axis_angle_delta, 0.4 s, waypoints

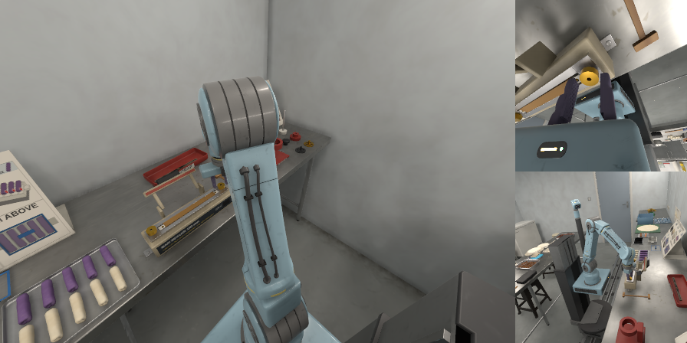R 440 -180 93, 1 0 -100, -36 -93 0, 35. Base. Camera -2 121 551, 53 -58 -62, -74 -68 0

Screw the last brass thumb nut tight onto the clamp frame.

position: -2.9 0.2 7.7; rotation: -0.50 -0.47 0.73 0.1; gripper: 7.1
base: 0.0 0.0 0.0
